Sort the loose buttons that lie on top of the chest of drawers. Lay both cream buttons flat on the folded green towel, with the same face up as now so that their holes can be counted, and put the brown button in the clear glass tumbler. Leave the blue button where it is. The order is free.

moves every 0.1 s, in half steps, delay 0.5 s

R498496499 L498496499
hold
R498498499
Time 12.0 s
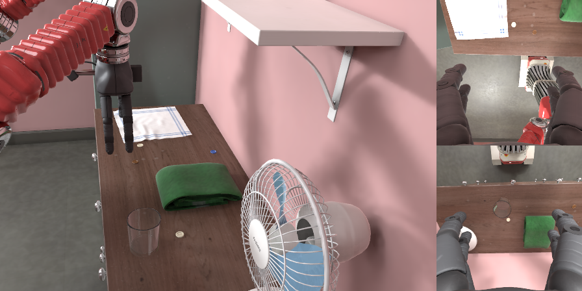C530 R456600429500600500470500595126t518426647i518574647m482574647r482426647e421567359 L420595540500600500530500405126t518574647i518426647m482426647r482574647e349575526

L498498499
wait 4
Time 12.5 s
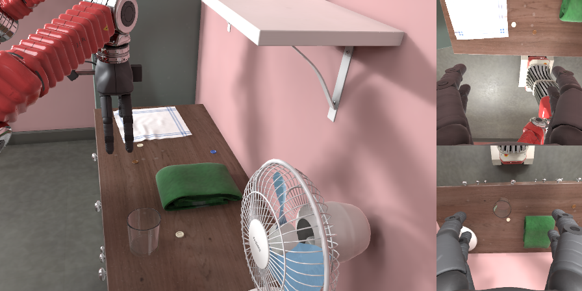C530 R456599429500600500470500595126t518426647i518574647m482574647r482426647e421567359 L420595540500600500530500405126t518574647i518426647m482426647r482574647e349575526

hold
L499500497
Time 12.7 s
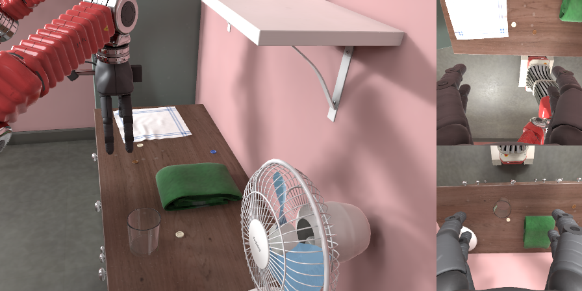C530 R456600429500600500470500595126t518426647i518574647m482574647r482426647e421567359 L420595540499600500530500405126t518574647i518426647m482426647r482574647e349575526

L504518493t500496500i500504500m500504500r500496500
L511538485499500502500t500493500i500508500m500508500r500492500e503524524
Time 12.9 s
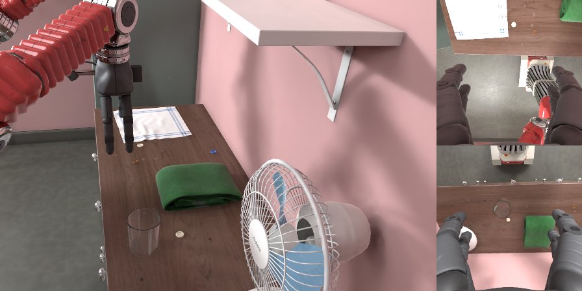C530 R456600429500600500470500595126t518426647i518574647m482574647r482426647e422567359 L420595540499600500530500405126t518574647i518426647m482426647r482574647e349575526

L517556480499500504500t500490500i500510500m500510500r500490500e510540535
L522568478499500504500t500490500i500510500m500510500r500490500e513548538
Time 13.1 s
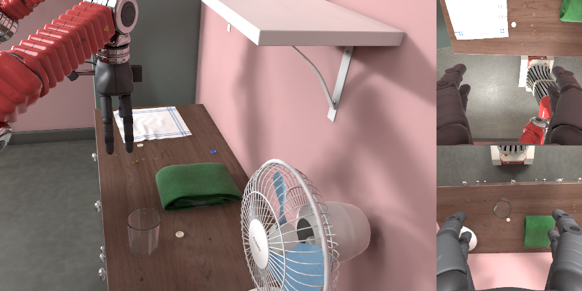C530 R456600429500600500470500595126t518426647i518574647m482574647r482426647e422567359 L420595540499600500530500405126t518574647i518426647m482426647r482574647e349575526

L523572474499500504500t500491500i500510500m500510500r500490500e512544533
L522576471t500493500i500511500m500511500r500489500e510538528
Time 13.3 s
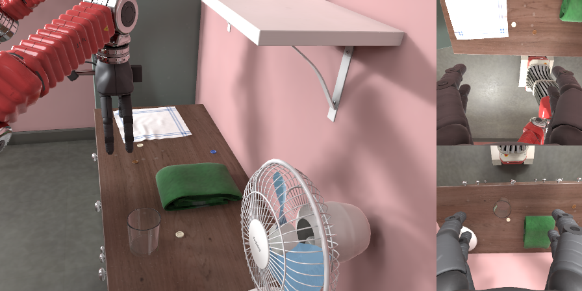C530 R456600429500600500470500595126t518426647i518574647m482574647r482426647e421567359 L420596540500600500530500405126t518574647i518426647m482426647r482574647e349576527

L524578472497500501500t500495500i500511500m500511500r500489500e517540526
L525576474497500503500t500495500i500511500m500511500r500489500e520538521
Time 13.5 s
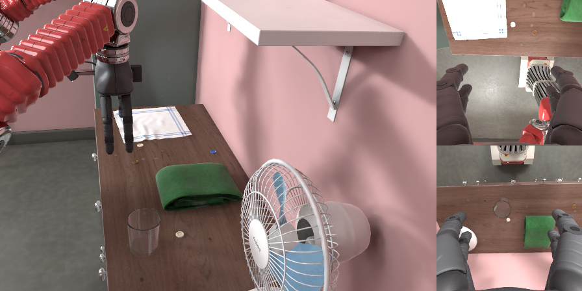C530 R456599428500600500470500595126t518426647i518574647m482574647r482426647e422567359 L421600538499600500530500405124t518570647i518430647m482430647r482570647e349577528

L525576474t500494500i500511498m500511498r500489498e520530515
L524576472499500502500t500493500i500511493m500511493r500489493e518522508
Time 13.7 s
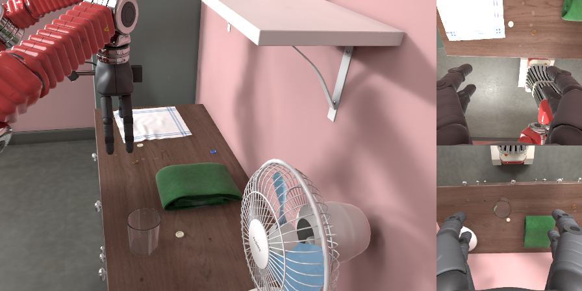C530 R456600429500600500470500595126t518426647i518574647m482574647r482426647e422568359 L424607536497600500530500405111t518563647i518437647m482437647r482563647e351582532

L524576472499500502500t500492500i500511489m500511489r500489489e522520505
L524576472499500504500t500491497i500511486m500511486r500489486e524520504
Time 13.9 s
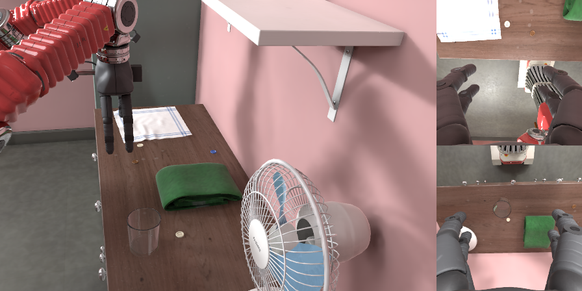C530 R456600429500600500470500595126t518426647i518574647m482574647r482426647e422567359 L427618532496600500530501404097t518557647i518445647m482445647r482555647e353588536

L523576474497500503500t500491494i500510490m500510490r500490490e526522504
L523576474497500503500t500491490i500510494m500510494r500490494e527522502
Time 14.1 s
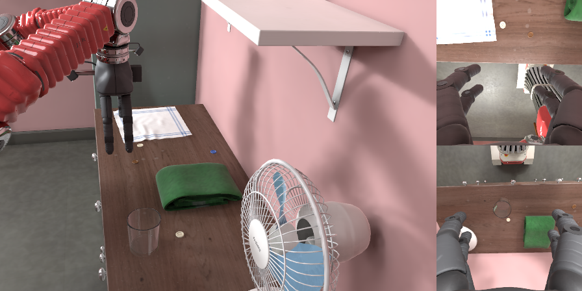C530 R456600429500600500470500595126t518426647i518574647m482574647r482426647e421567359 L430626530494600498530500405087t518554647i518451647m482451647r482549647e355592538

L523576474t500491488i500505498m500505498r500495498e527520500
L523576476499500502500t500491490i500503500m500503500r500497500
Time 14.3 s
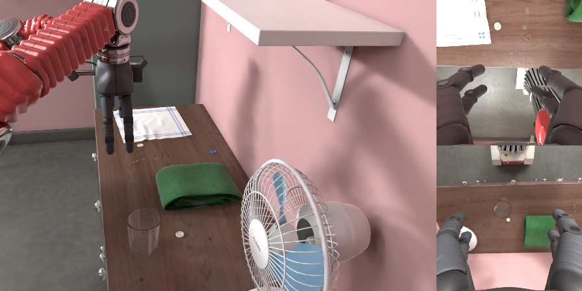C530 R456600429500600500470500595126t518426647i518574647m482574647r482426647e422568359 L432633527494600499530500405078t518551647i518457645m482457645r482543645e356593538

L520574477499500502500t500491494i500504500m500504500r500496500
L517568480499500502500t500492497
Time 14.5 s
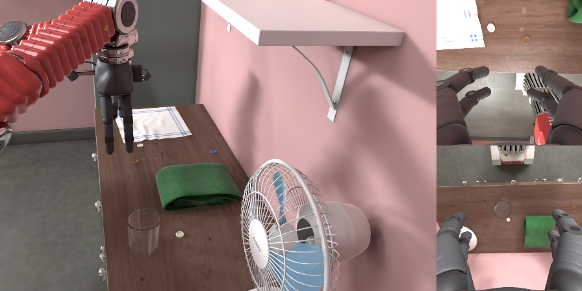C530 R456600429500600500470500595126t518426647i518574647m482574647r482426647e421568359 L435641525492600498530501404065t518546646i518465636m482465636r482535636e359595539

L511554487t500493499
L505542491t500503502i500505498m500505498r500495498
